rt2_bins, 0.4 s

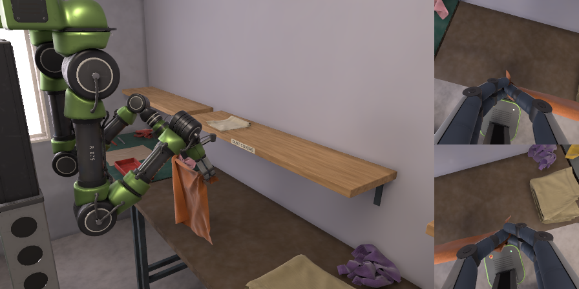R 436 -188 1129, 44 -7 -90, -17 -98 0, 0, tips 0 -6 143, 12 4 144, -12 7 146. L 438 78 1129, 44 7 -90, 17 -98 1, 0, tips 0 5 146, 12 -4 146, -12 -6 148. Base. Camera -126 -1083 1607, 52 79 -33, 83 -55 0

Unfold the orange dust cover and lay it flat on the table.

0 92 130 117 133 154 128 254 128 128 128 128 128 128 128 128 128 92 131 116 124 154 128 255 128 128 128 128 128 128 128 128 128 128 128 128
